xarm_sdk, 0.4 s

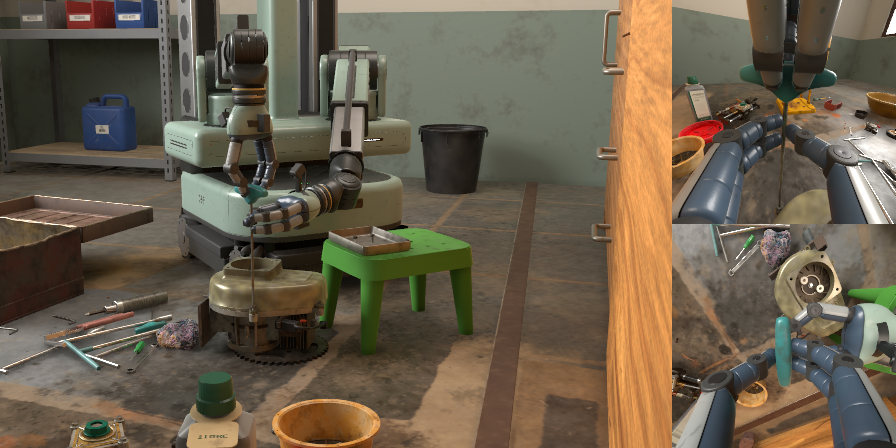R 634 -360 341, 0 0 -100, -34 94 0, 11, tips 0 -15 145, 12 13 146, -12 13 146. L 631 -353 276, 34 -93 -11, -94 -34 0, 1, tips 0 9 146, 12 -8 147, -12 -9 147. Camera 1989 -900 585, -87 45 -21, 46 89 0
right.set_servo_cartesian([633.9, -359.6, 341.0, 179.8, -0.1, -160.3])
right.set_gripper_position(71)
right.move_thumb(0.0, -14.5, 144.9)
right.move_index(11.5, 13.4, 146.2)
right.move_middle(-11.5, 12.8, 146.4)
left.set_servo_cartesian([631.2, -353.1, 276.1, -179.8, -83.9, -70.2])
left.set_gripper_position(4)
left.move_thumb(0.0, 9.2, 145.9)
left.move_index(11.5, -8.2, 146.9)
left.move_middle(-11.5, -8.5, 146.6)

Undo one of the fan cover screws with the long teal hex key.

right.set_servo_cartesian([633.7, -359.5, 350.5, 179.7, -0.1, -162.5])
right.set_gripper_position(124)
right.move_thumb(0.0, -19.6, 145.3)
right.move_index(11.5, 18.0, 146.5)
right.move_middle(-11.5, 17.4, 146.7)
left.set_servo_cartesian([631.4, -353.0, 276.1, -179.6, -83.9, -70.4])
left.set_gripper_position(0)
left.move_thumb(0.0, 1.8, 142.8)
left.move_index(11.5, -3.5, 144.7)
left.move_middle(-11.5, -4.8, 145.1)
